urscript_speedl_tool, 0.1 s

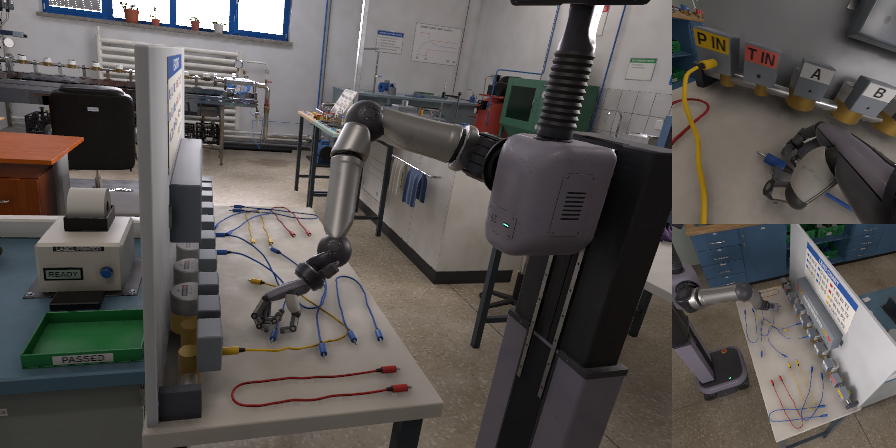R -67 496 772, -2 85 -53, -100 0 4, 10, tips 14 23 90, 15 55 92, 6 37 62, -8 34 55. Base. Camera 1352, 3 32 95, 99 -10 0

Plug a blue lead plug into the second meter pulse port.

speedl(in_tool([-0.005, 0.002, 0.008, 0.00, 0.00, 0.00]), a=5)
rq_move(240)
set_thumb([0.000, 0.000, 0.000])
set_index([-0.001, -0.022, 0.001])
set_middle([0.000, 0.000, 0.000])
set_ring([0.000, 0.000, 0.000])
set_base([0.000, 0.000, 0.00])
